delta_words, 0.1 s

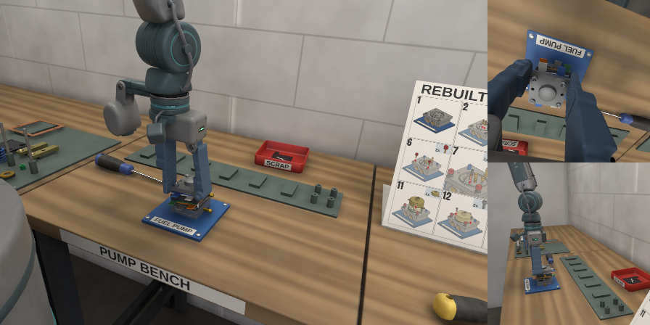R -112 308 524, 0 100 1, -92 0 39, 55. Base. Camera 372, 3 43 90, 100 -7 0

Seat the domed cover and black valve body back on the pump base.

R near 1 tipaway 0 close 8 B500500500
